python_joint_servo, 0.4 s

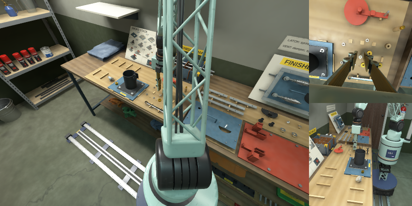R joints 54 29 130 0 21 36, 361 -457 66, 0 0 -100, -100 1 0, 28. Torso joints 105. Base. Camera 24 144 678, 37 -56 -74, -83 -55 0
arm.servo_j([0.944, 0.502, 2.268, 0.000, 0.373, 0.635])
arm.gripper.move(0.028)
torso.move(0.105)
base.move(0.000, 0.000, 0.000)

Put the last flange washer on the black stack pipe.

arm.servo_j([0.940, 0.505, 2.278, 0.001, 0.360, 0.629])
